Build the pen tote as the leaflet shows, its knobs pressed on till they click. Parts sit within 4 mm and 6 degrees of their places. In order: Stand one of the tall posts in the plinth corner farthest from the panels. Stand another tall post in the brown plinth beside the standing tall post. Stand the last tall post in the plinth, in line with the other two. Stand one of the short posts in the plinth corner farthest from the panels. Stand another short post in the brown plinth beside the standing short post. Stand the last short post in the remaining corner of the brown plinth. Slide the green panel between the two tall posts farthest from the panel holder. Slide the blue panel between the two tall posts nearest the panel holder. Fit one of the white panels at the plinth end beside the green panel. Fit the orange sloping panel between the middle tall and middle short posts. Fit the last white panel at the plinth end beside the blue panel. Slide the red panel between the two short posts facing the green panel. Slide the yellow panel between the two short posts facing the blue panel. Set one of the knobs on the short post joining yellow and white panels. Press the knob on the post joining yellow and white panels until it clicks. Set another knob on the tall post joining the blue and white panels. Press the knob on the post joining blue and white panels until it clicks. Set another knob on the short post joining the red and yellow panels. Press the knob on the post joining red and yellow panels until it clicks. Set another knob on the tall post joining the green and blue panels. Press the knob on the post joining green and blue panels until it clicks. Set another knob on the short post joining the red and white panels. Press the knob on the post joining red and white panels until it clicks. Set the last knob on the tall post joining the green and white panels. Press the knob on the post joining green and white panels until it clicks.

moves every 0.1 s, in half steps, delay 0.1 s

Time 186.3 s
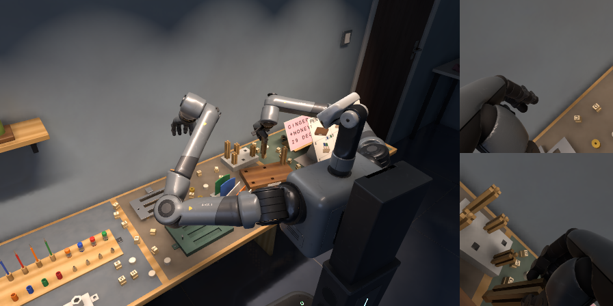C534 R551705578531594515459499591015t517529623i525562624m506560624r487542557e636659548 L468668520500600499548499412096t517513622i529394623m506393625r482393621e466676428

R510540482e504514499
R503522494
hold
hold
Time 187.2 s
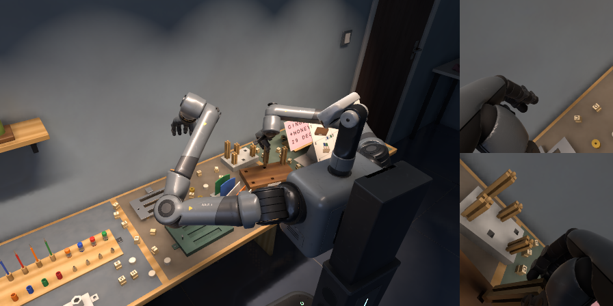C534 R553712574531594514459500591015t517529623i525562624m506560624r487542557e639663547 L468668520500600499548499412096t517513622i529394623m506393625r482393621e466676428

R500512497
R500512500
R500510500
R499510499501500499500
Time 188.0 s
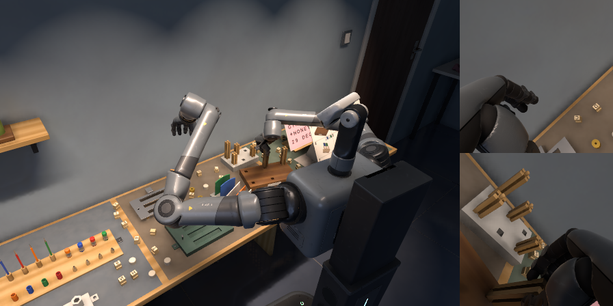C534 R553717574531594517454499589015t517529623i525562624m506560624r487542557e640665547 L468668520500600499548500412096t517513622i529394623m506393625r482393621e466676428

R501510499
R501512499
R501510499
R500506500
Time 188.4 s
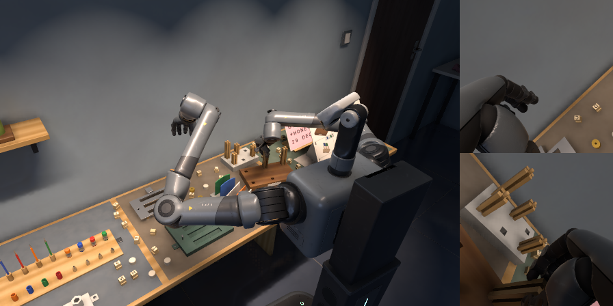C534 R553719574531594517454499589015t517529623i525562624m506560624r487542557e639666547 L468668520500600499548499412096t517513622i529394623m506393625r482393621e466676428

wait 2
Rt502521493i499488496m500489495r500501500
R500502500t501506499i500497499m500497499r500501500
Rt500499500i500501500m500501500r500499500
R501500499t500499500i500502500m500501500r500499500
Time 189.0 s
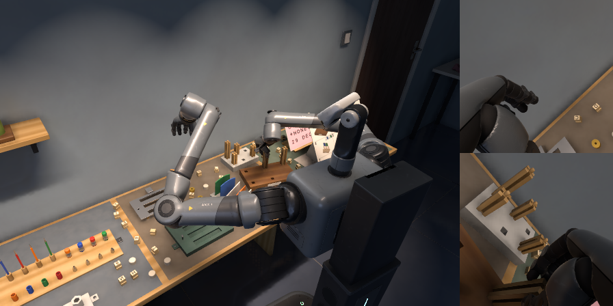C534 R553720574531594517454499589016t517529623i525563624m506560625r486543556e639666547 L468668520500600500548500412096t517513622i529394623m506393625r482393621e466676428

R501496499t500499500i500502500m500502500
R500490500t500498500i500502500m500502500
R500486500t500494500i501506500m500508500r500500502
R500482500t500489500i501511500m500514500r500499505
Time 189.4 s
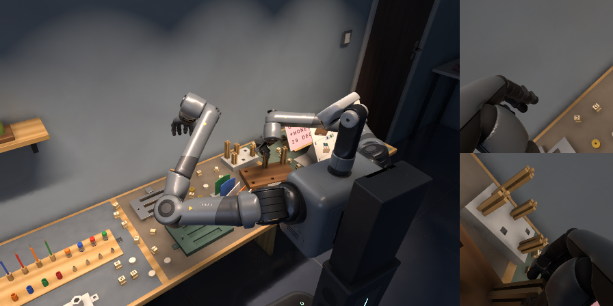C534 R553719574531594517454499589021t517526623i525565624m506563625r487542557e639665547 L468668520500600499548499412096t517513622i529394623m506393625r482393621e466676428

R500470500t500492500i501509500m500512500r500499505
R494458503r500499506
R472454514501498499500i500502500r500500505
R445458524500496500500r500500504
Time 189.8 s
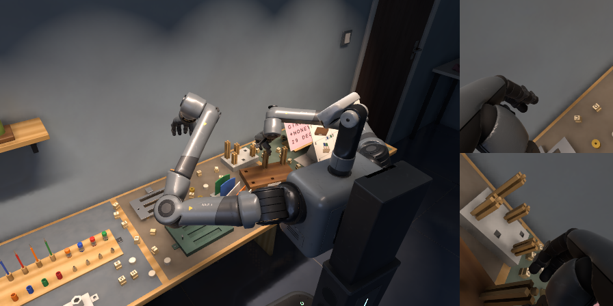C534 R553713574531594517454499589041t517517623i526575624m506576625r487540562e639663547 L468668520500600499548500412096t517513622i529394623m506393625r482393621e466676428

R424472534500492500500r500500503
R412486539500488500500
R411496541500486500500e422508493
R411498541500486500500e424506488
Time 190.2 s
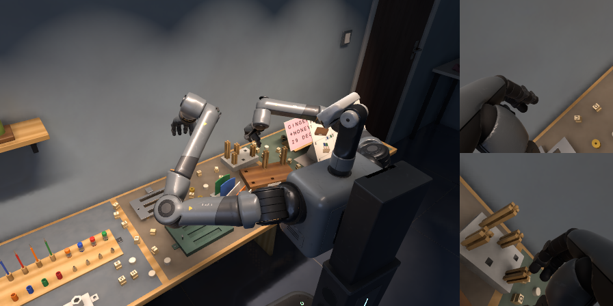C534 R538706580530594518449500586042t517517623i526576624m506576625r487540566e626660547 L468668520500600499548500412096t517513622i529394623m506393625r482393621e466676428

R411498541500484503500e418502483
R411502541500484503500e418500477
R414508538501486501500e412506469
R424518534501490501500e412504463
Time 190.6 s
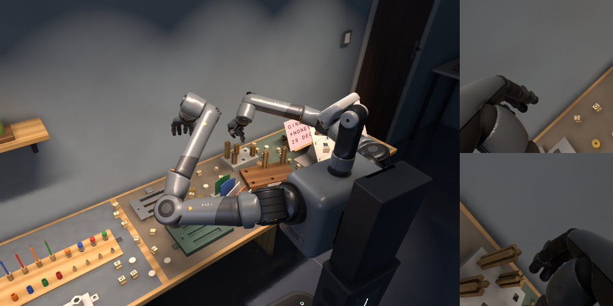C534 R518706589528594520440501580042t517517623i526576624m506576625r487540567e608661544 L468668520500600499548500412096t517513622i529394623m506393625r482393621e466676428

R448524524
R474524514
R491516506
hold
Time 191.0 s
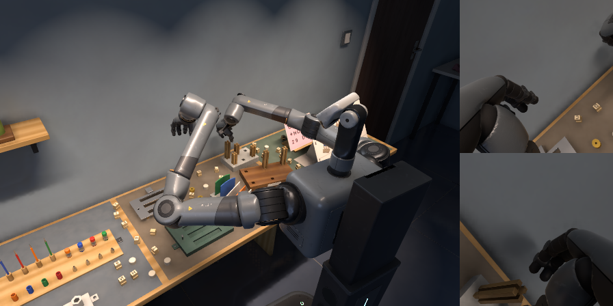C534 R507710594527594521437501577042t517517623i526576624m506576625r487540567e594662537 L468668520500600499548499412096t517513622i529394623m506393625r482393621e466676428

hold
hold
R500508500t500503500i500498500m500497499
R500518500t500505500i500496500m500494499
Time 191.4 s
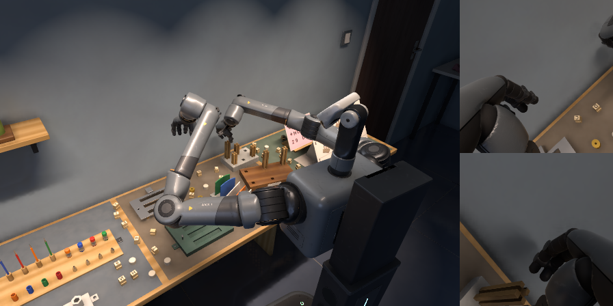C534 R506711594526594522437500577042t517517623i526576624m506576625r487540567e594662537 L468668520500600499548500412096t517513622i529394623m506393625r482393621e466676428

R500530500i500496500m500495500
R500536500t500504500i500496500m500496500
R500534500t500503500i500496500m500496500
R500526500t500503500i500496500m500495500
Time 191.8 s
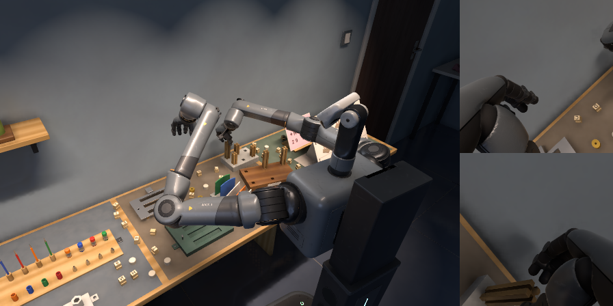C534 R506716595526594522437500577033t517522623i526572624m506571624r487540567e594665536 L468668520500600499548500412096t517513622i529394623m506393625r482393621e466676428

Rt500503500i500496500
Rt500504500i500496500m500496500
Ri500496500m500495500
Rt500504500i500496500m500495500
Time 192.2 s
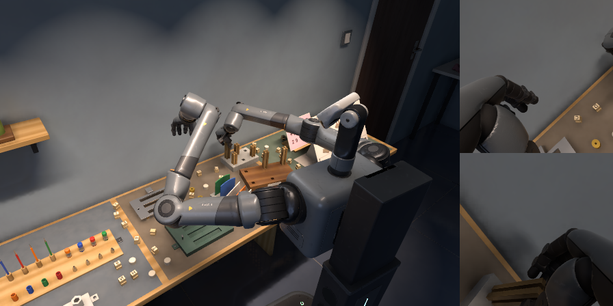C534 R506720595527594522437500577025t517525623i525567624m506566624r487540567e593666536 L468668520500600499548499412096t517513622i529394623m506393625r482393621e466676428

R500500500t500504500i500496500m500495500
Rt500499500i500496500m500495500
Rt500505499i500498499m500498499
Rt502517495i499493498m500493497r500500498
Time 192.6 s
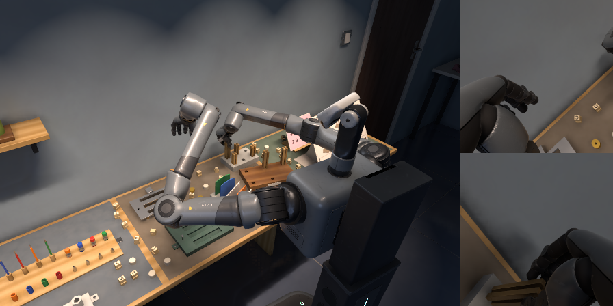C534 R506720595526594522437500577019t517527624i525563625m506561625r487540567e593666536 L468668520500600499548500412096t517513622i529394623m506393625r482393621e466676428

R500498500t503530489i499489496m500489494r500500497
R500486500t504532488i499486495m500486493
R500470500i499484494m500485492r500500497
R503458500r500500497
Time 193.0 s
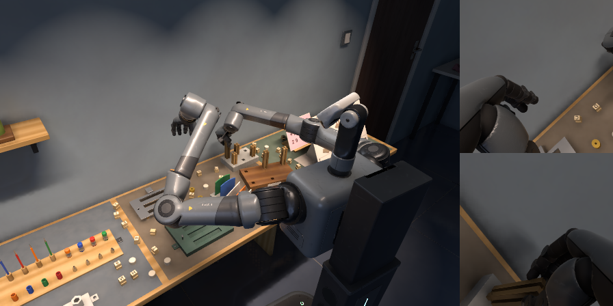C534 R506719595526594522437500577016t517530623i525563624m506561624r487540564e593666536 L468668520500600499548499412096t517513622i529394623m506393625r482393621e466676428

R503450500m500485493
R506436494r500500497
R513422484500504500500
R524414470501510499500e525468517
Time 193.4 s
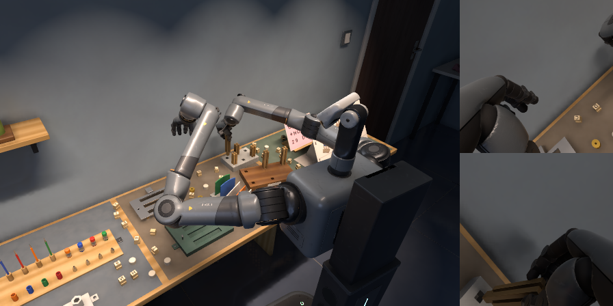C534 R507708594526594522437500577015t517530623i525563624m506561624r487540561e595661538 L468668520500600499548499412096t517513622i529394623m506393625r482393621e466676428

R535414456501514499500r500501497
R548444441500516500500
R560480429500518500500
R561524428499522499500
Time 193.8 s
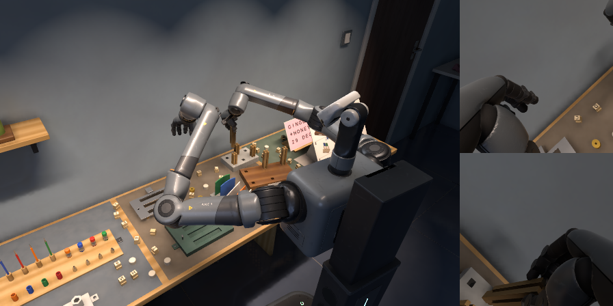C534 R514692585528594520444499583015t517530623i525563624m506561624r487541558e603654542 L468668520500600500548500412096t517513622i529394623m506393625r482393621e466675428

R557558432499524499500r500501499
R547576439499522499500
R541578448499518499500e518542504
R527564465
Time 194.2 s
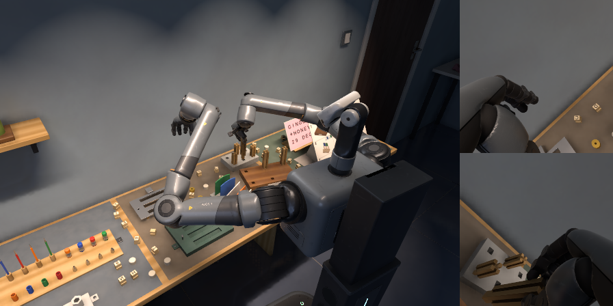C534 R526701571531594516457499590015t517530623i525563624m506561624r487542557e612658545 L468668520500600499548499412096t517513622i529394623m506393625r482393621e466675428

R514546483499504499500
R506522494
hold
hold
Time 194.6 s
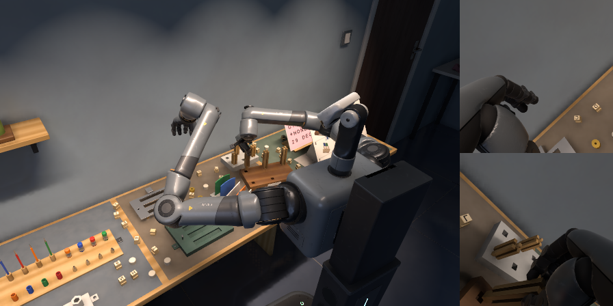C534 R530712566532594514461499592015t517530623i525563624m506561624r486542556e614663545 L468668520500600499548499412096t517513622i529394623m506393625r482393621e466676428

hold
hold
R497502497500494500500
R494506494500488500500
R496510496500490500500
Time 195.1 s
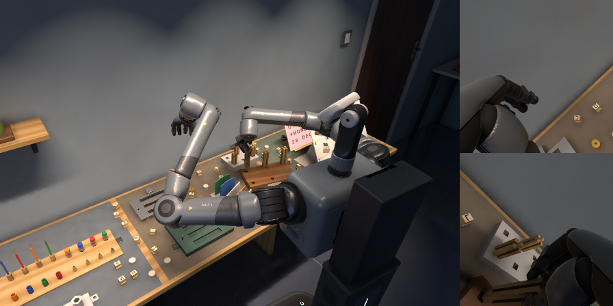C534 R530712566532594514460499592015t517530623i525563624m506561624r486542556e614663545 L468668520500600499548499412096t517513622i529394623m506393625r482393621e466676428

R499510499
R501512501
R501512501
R500512500
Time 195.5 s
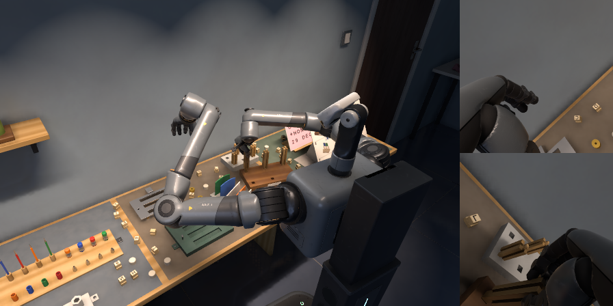C534 R529714565531594516456500590015t517530623i525563624m506561624r486542556e615664545 L468668520500600499548499412096t517513622i529394623m506393625r482393621e466676428

R501510499500500503500
R501510499
R503510500
R501512499
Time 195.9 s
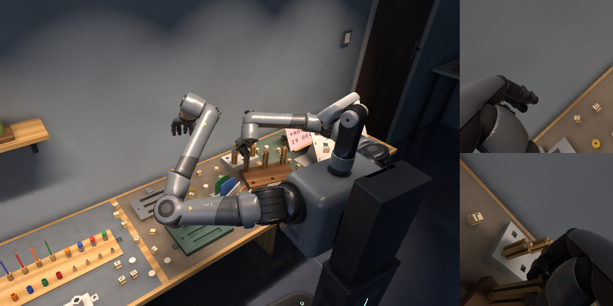C534 R529717565530594516456499590015t517530623i525563624m506561624r486542556e615665545 L468668520500600499548500412096t517513622i529394623m506393625r482393621e466676428

R500512500
R499510499
R500508500
hold
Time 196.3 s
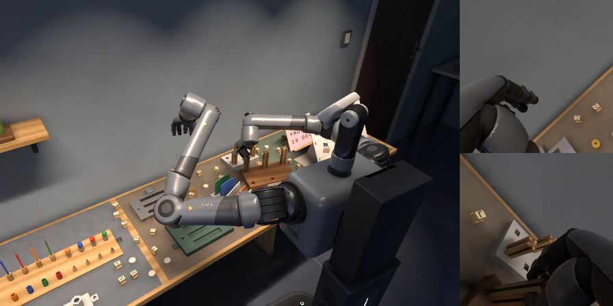C534 R529719565530594516456499590015t517530623i525563624m506561624r486542556e615667545 L468668520500600499548499412096t517513622i529394623m506393625r482393621e466676428

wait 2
Rt502524492i499487496m500488495
Rt501510497i500495498m500495498
R500500500t500499500i500501500m500501500
Rt500499500i500501500
